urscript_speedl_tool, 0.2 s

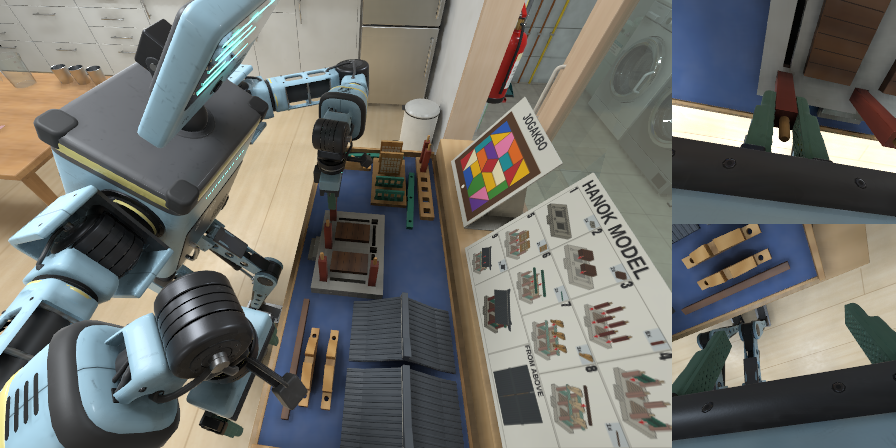R -122 476 112, 0 100 0, -28 0 -96, 110. L -14 601 589, 0 100 0, -13 0 -99, 17. Base. Camera 1506, -1 76 65, 100 1 0

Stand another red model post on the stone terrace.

speedl(in_tool([0.000, 0.000, 0.000, 0.00, 0.00, 0.00]), a=5) # right
rq_move(0) # right
speedl(in_tool([0.000, 0.000, 0.000, 0.00, 0.00, 0.00]), a=5) # left
rq_move(187) # left
set_base([0.000, 0.000, 0.00])
